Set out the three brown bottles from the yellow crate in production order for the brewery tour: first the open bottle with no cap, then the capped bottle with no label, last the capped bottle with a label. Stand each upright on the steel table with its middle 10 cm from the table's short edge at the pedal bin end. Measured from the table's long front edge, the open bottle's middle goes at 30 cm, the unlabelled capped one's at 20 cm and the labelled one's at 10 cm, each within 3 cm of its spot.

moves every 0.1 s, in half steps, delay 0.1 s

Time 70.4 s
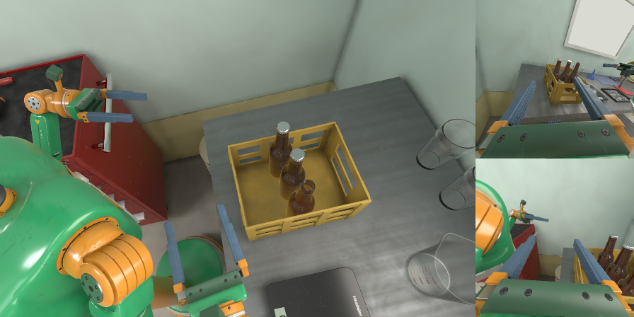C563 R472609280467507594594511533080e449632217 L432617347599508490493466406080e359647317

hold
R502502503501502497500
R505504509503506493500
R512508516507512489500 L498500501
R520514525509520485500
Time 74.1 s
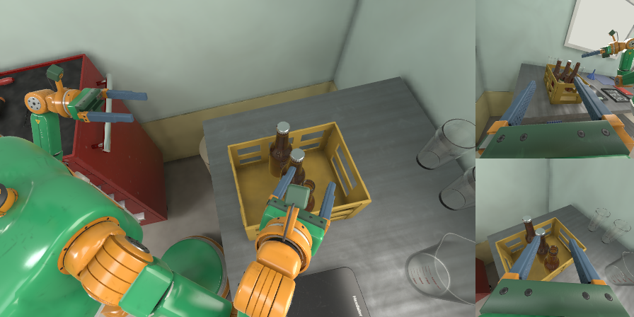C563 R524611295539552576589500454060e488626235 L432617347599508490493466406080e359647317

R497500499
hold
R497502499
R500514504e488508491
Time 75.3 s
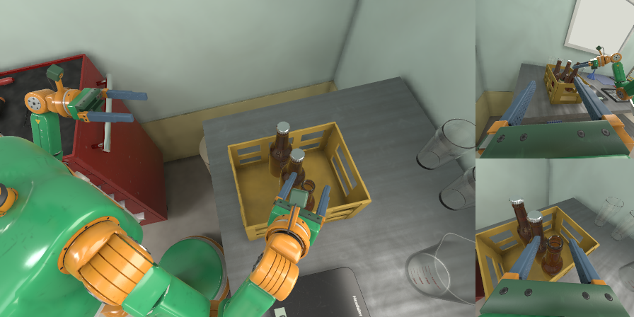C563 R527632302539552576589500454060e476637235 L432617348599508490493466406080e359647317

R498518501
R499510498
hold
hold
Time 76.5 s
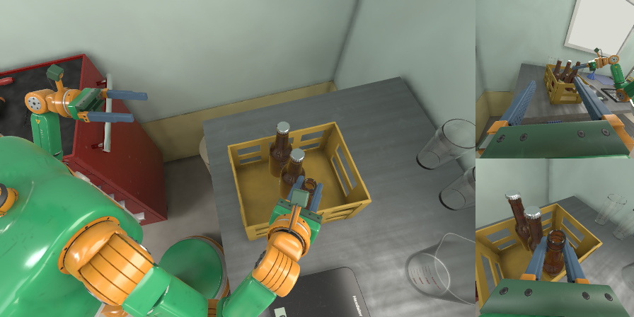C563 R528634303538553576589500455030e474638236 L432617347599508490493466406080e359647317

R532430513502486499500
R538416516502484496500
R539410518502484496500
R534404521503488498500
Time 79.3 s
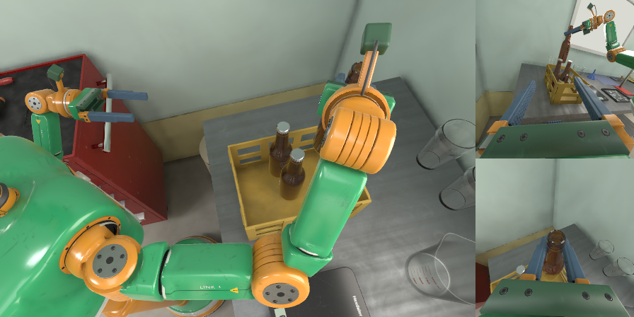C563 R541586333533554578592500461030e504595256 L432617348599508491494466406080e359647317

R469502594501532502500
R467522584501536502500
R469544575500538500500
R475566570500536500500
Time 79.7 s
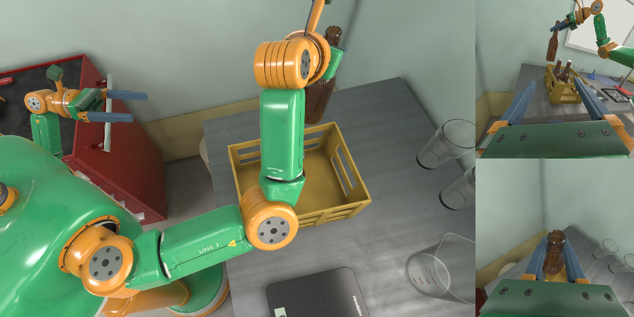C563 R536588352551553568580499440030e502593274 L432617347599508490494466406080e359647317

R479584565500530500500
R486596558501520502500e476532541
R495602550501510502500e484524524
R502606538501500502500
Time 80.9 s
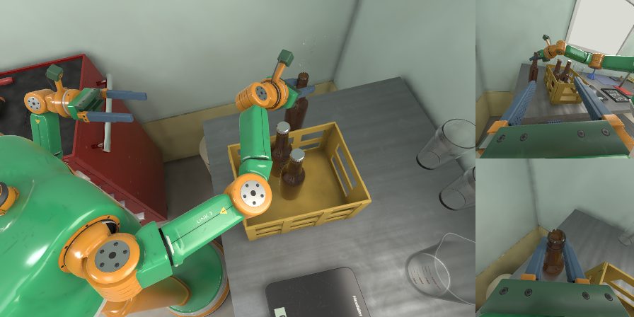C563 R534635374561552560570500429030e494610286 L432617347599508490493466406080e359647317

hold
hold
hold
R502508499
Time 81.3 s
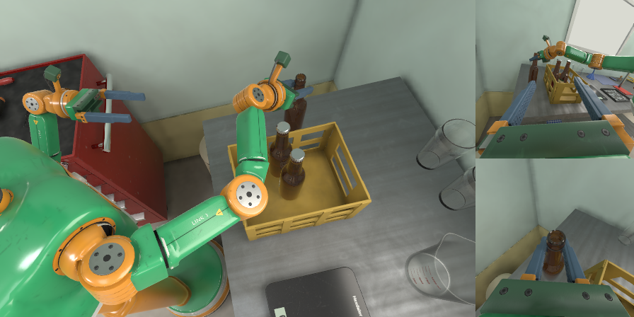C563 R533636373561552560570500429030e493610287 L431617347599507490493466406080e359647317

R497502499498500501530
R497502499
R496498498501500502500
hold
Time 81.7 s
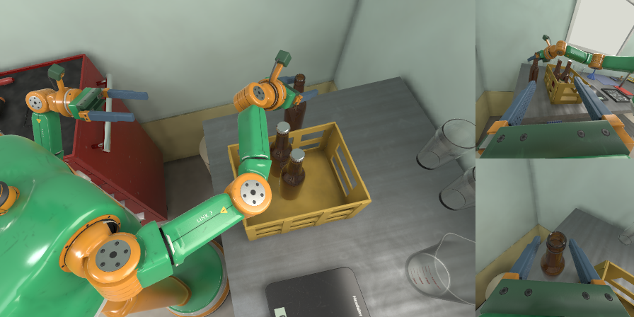C563 R533636374561553559570499429060e493610287 L432617348599508490493466406080e359647317

R493494493
R493484493
R492470491
R485450483498498504500
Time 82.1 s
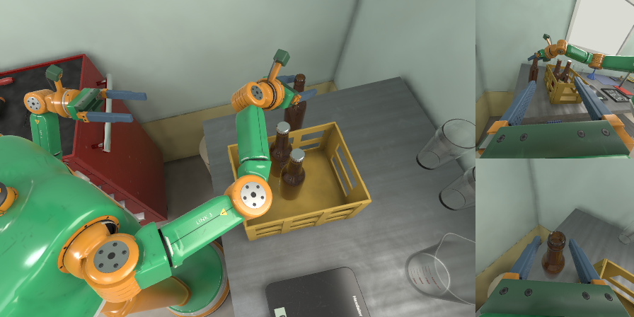C563 R531634373561552560570500429060e494610286 L432617347599508490493466406080e359647317

R476436472495496508500
R468428456495496510500
R465430439495498510500
R466446422495504508500
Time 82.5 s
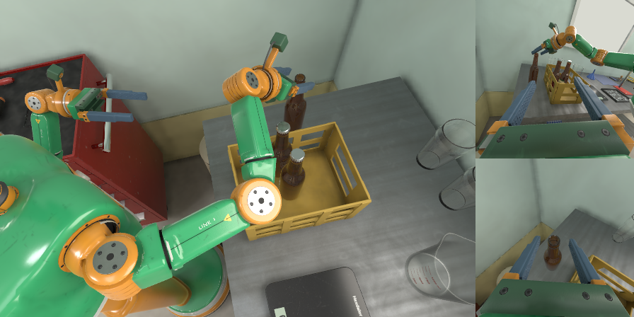C563 R526621366556557559572502430060e497604282 L432617348599508490493466406080e359647317

R468464409494512506500
R469482404495520503500
R472494400494524499500e512488467
R474504408497526495500e512482467
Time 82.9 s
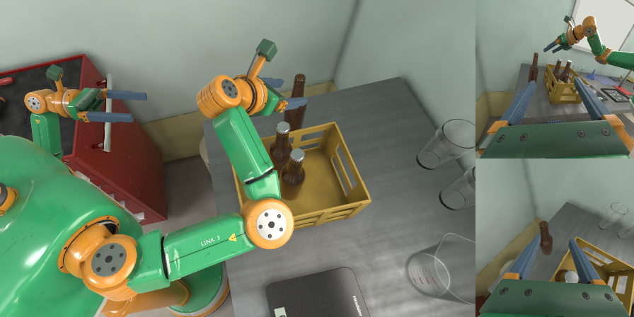C563 R520614347560560553564503424060e501601274 L432617347599508490493466406080e359647317

R479510419499526494500e509480473
R484514439499520494500e503488489
R490512461500514496500e501492494
R496508482499508498500
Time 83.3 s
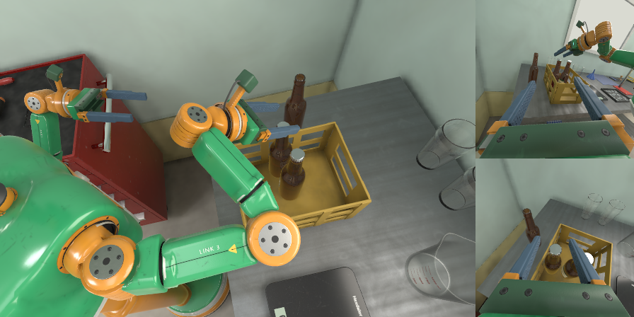C563 R516616333570557543552500415060e503598268 L432617347599508490493466406080e359646317

hold
R498502497
hold
R498502497
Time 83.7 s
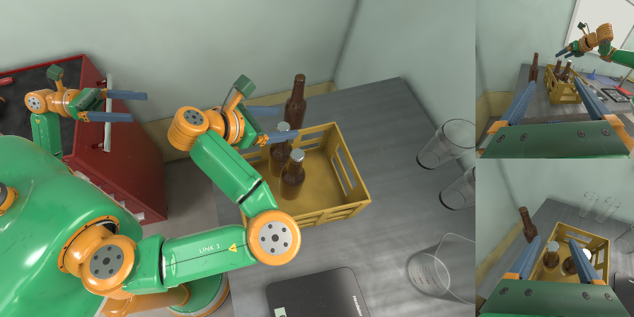C563 R516617331571557542550500414060e503598268 L432617348599508490493466406080e359646317

R501516502
R506536506e502502492
R513556511e501502490
R517568513500502500500e502508492
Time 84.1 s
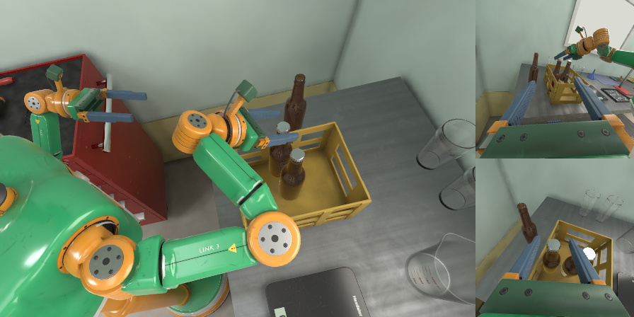C563 R517622333571557541550500414060e503598267 L432617348599508490493466406080e359647317

R514564508
R508550505
R504536502
R501524502
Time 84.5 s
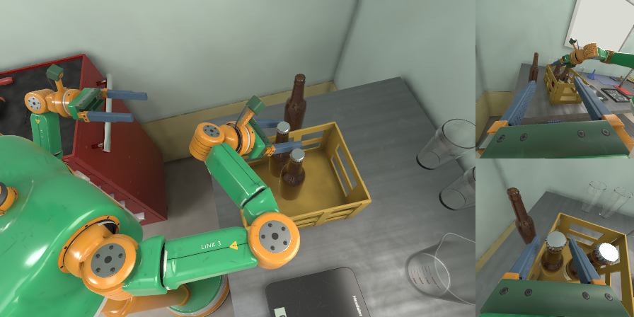C563 R520634335572557541550500413060e503601266 L432617348599508490493466406080e359646317

R500512500
hold
hold
R499498498500500500460
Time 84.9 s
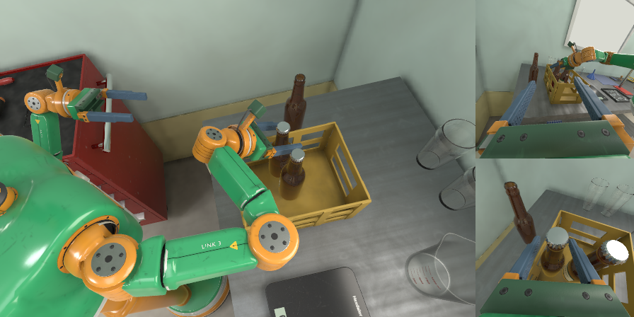C563 R520637335571557541550500413060e503603266 L432617348599508490493466406080e359646317

R499498498500500500460
R498500497500500500460
R496500498500500500463
hold
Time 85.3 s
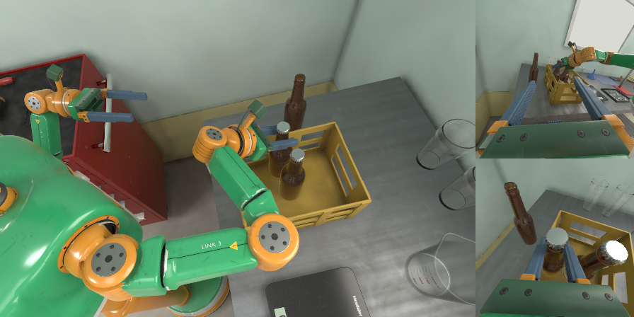C563 R520636335571557541550500413031e503603266 L432617348599508490493466406080e359646317

hold
R499498498
R498482497
R500460496
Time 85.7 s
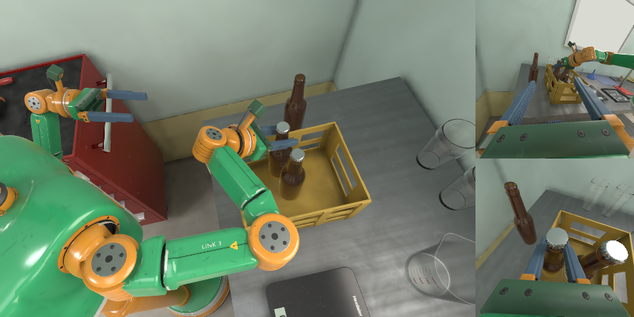C563 R520636335571557541550500413031e503603266 L432617348599508490493466406080e359646317

R500428496502500499500
R497402495
R495386496
R494382499502498499500
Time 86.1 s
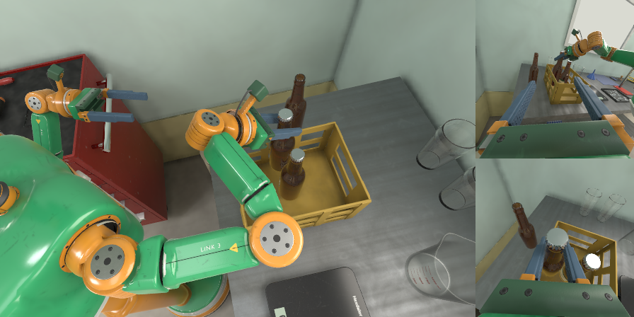C563 R520621334571557540550499413031e504597266 L432617347599508490493466406080e359647317

R496386500e495438508
R497396502e491434505
R497420502503500498500e491446501
R497446499e493466500
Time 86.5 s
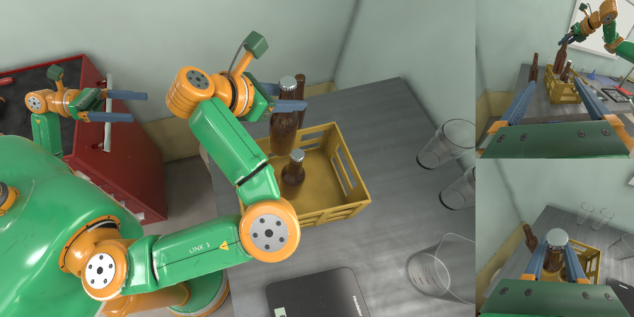C563 R520599334571558541550499413031e502585268 L432617348599508490493466406080e359647317

R498472497
hold
hold
hold
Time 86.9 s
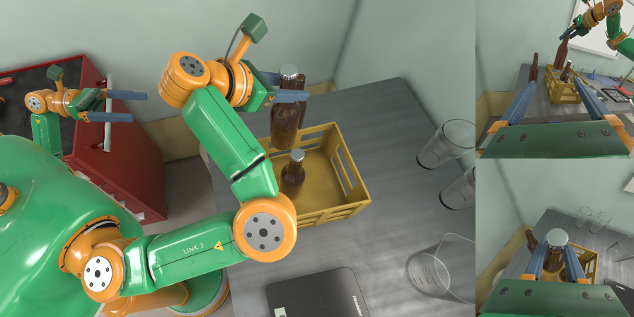C563 R520594334572556541550500413031e501580268 L432617348599508490493466406080e359646317

R492496514501498502500
R487494532501494502500
R478492556500488500500
R472494573500484500500
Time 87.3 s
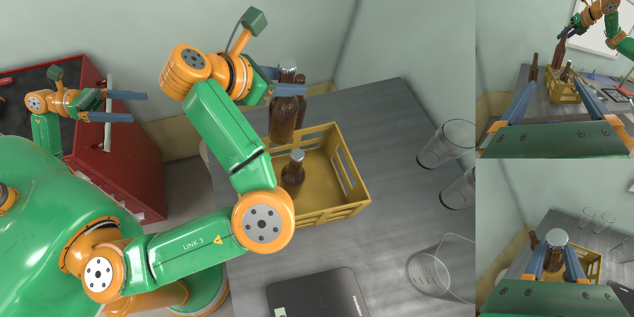C563 R519594339570557543552500415031e501580271 L432617347599508490494466406080e359646317

R468506585502484499500
R468520585502482499500
R471544572502484499500
R475566555500486500500
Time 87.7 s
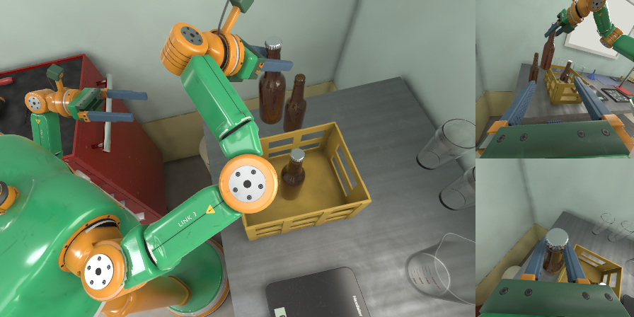C563 R514597357565557551562500421031e497580281 L432617348599508490494466406080e359646317

R480582543500488500500
R483590534500490500500
R484596524500492500500
R488596515
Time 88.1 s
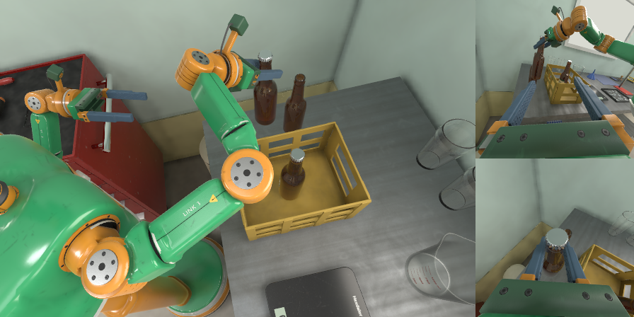C563 R511615367561556556568500426031e496588286 L432617348599508490494466406080e359646317

R491586505
R493572500500498500500
R495554496
R497538495
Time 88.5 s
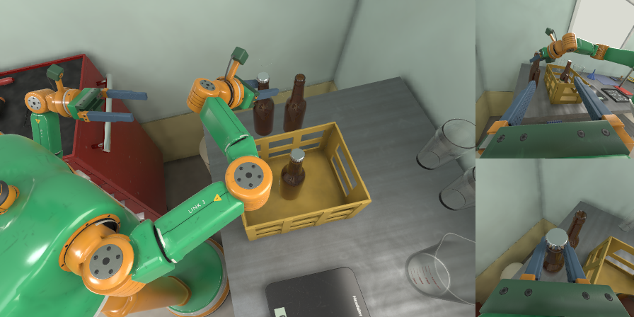C563 R510632369560556557569500428031e495598287 L432617348599508490494466406080e359646317

R497524495498500501500
R497516495
R497506495
R497502495
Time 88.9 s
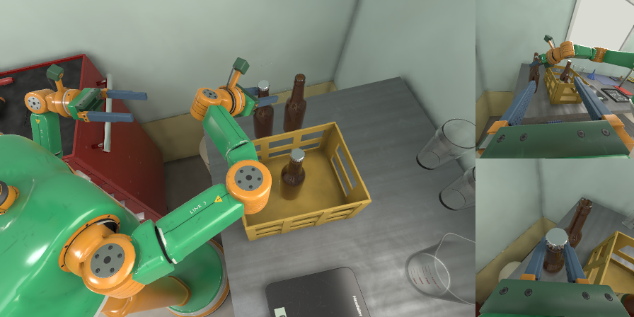C563 R510637369560556557569500428030e495601287 L432617348599508490493466406080e359646317

hold
hold
R501498497500500500500
hold
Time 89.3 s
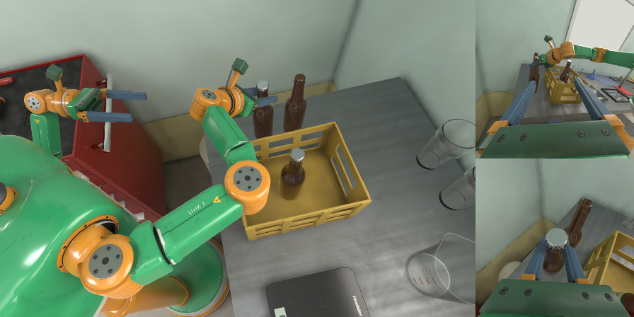C563 R509637369560556557569500428030e495601287 L432617348599508490493466406080e359646317

hold
hold
hold
R498496497500500500500
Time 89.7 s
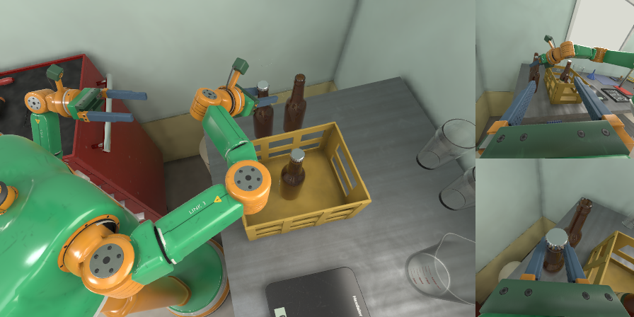C563 R509637369560556557569500428030e495601287 L432617348599508490493466406080e359646317

hold
hold
hold
R498498497502500499530
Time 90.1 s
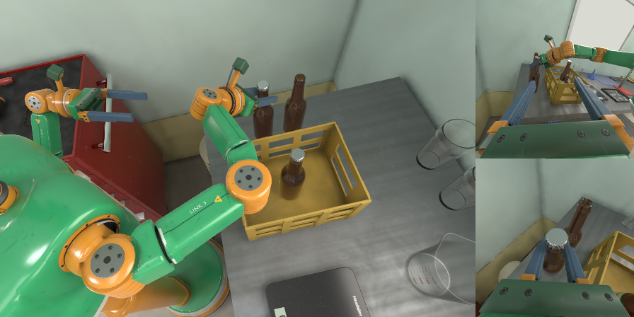C563 R509637369559557557569500428030e495601287 L432617348599508490493466406080e359646317

hold
hold
hold
R501500497
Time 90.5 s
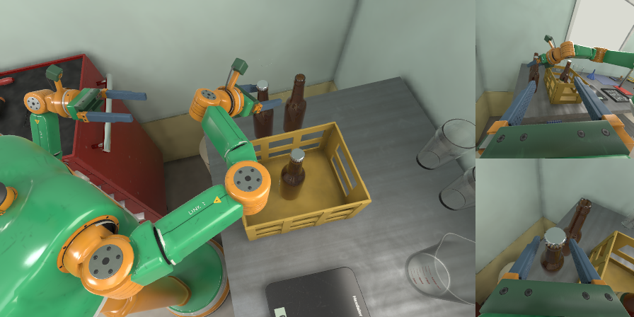C563 R509637369560556557569500428060e495601287 L432617347599508490493466406080e359646317

R496492493498500501500
R487478487
R472462470
R463452455501502502500
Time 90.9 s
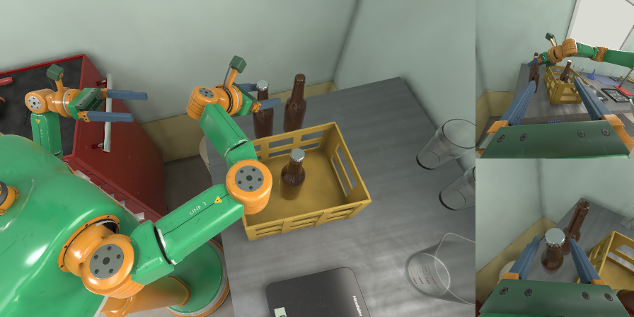C563 R508634367560557557569500428060e495600287 L432617348599508490493466406080e359646317

R468450440501504502500
R479454428498506501500
R505458420497510499500
R529460414497512499500
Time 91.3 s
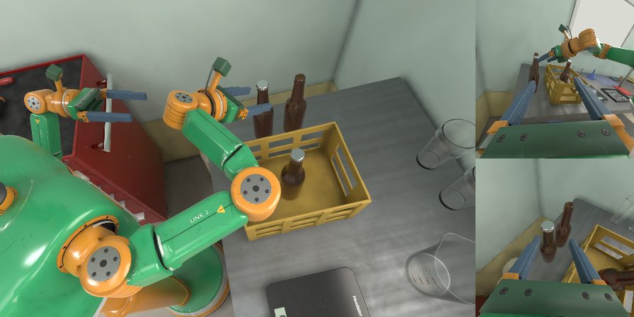C563 R502624354560557556567501426060e498596283 L432617348599507490493466406080e359646317

R546466411497514499500
R555474410499514498500
R555480410499514498500
R554486408498516501500
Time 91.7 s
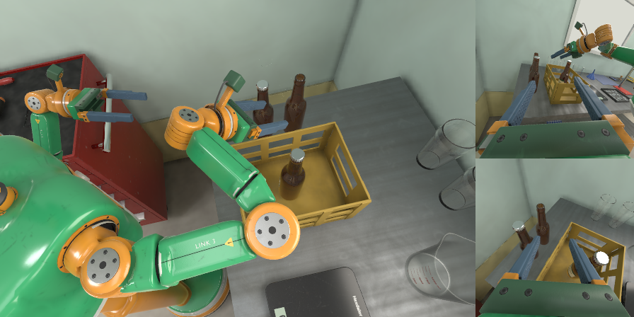C563 R511618336565557550561500421060e503593269 L432617348599508490493466406080e359646317

R549492416498516501500
R544498426499514498500
R531502443499510498500
R521502461
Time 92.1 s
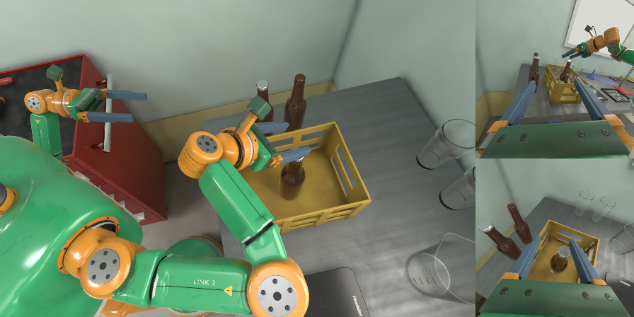C563 R521617320569557544553500415060e504593251 L432617347599508490493466406080e359646317

R509500480498504501500
R503500493
hold
R497500499
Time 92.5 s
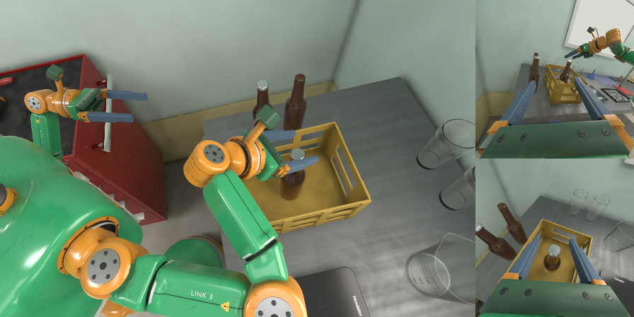C563 R523617316570558542551500414060e503593246 L432617347599508490493466406080e359646317

hold
hold
R499498498
R501498497
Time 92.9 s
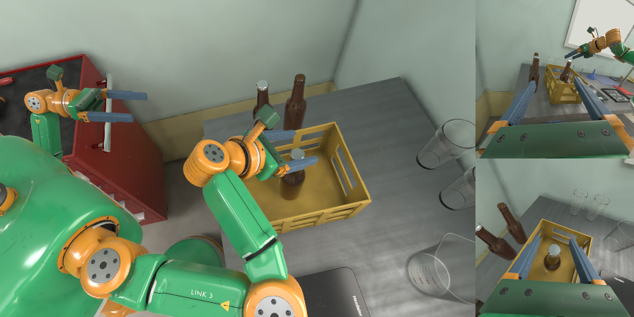C563 R523617316570558542551500414060e503593246 L432617347599508490493466406080e359646317

hold
hold
hold
R500518500
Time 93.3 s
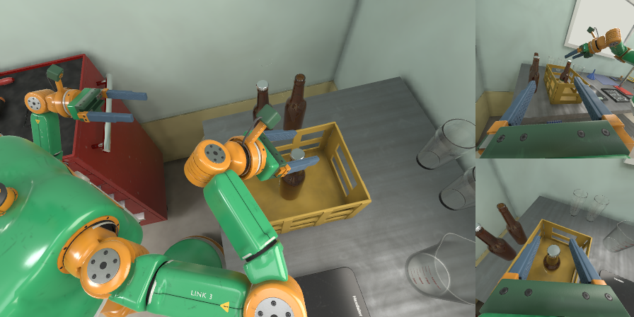C563 R523617316570558542551500414060e503593246 L432617347599508490493466406080e359646317

R504536502
R508558502
R511570503
R510564501
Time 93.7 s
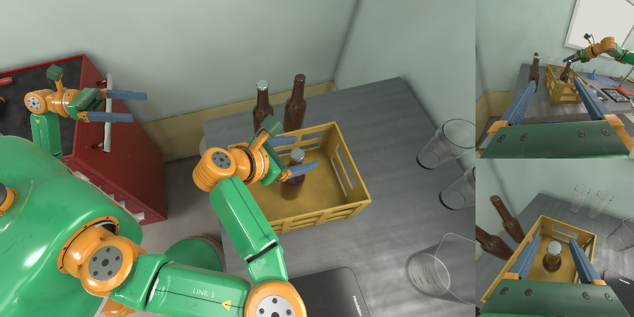C563 R525626317570558542551500414060e503595245 L432617347599508490493466406080e359646317

R506550501499500498500
R503534501
R500522500
R499512498
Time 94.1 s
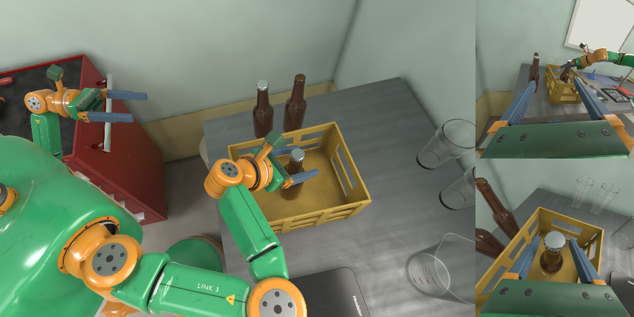C563 R527636318570558542551499414060e503599245 L432617347599508490493466406080e359646317

hold
hold
R497498499500500500460
R497498499500500500460e502490503
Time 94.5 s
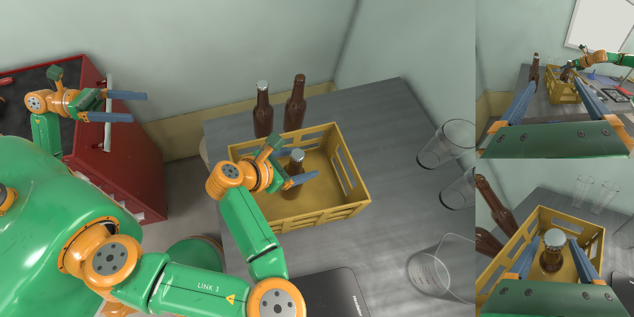C563 R527637317570558542551500414060e502599244 L432617347599508490493466406080e359646317

R497498499500500500460e501492502
R499498498500502500469
R497496499
R497480499
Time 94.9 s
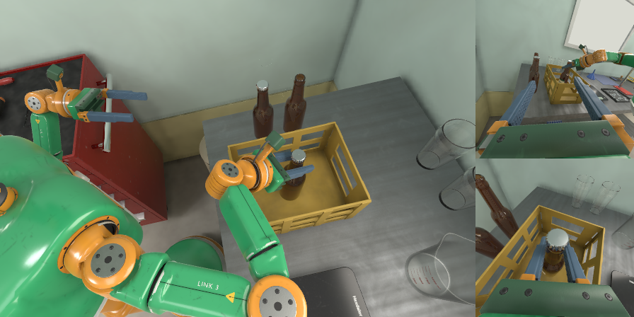C563 R527637318570558541551499414030e503598245 L432617348599508490493466406080e359646317

R497458499
R496428500502498499500
R493402500
R493386500
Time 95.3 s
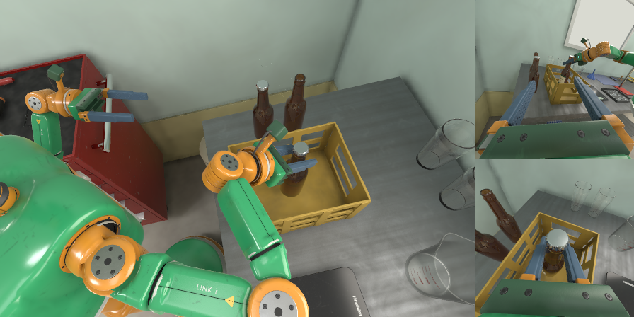C563 R527627318570558541551499414031e503596245 L432617347599508490493466406080e359646317

R496384500503500501500
R497386502
R497396502
R497420502
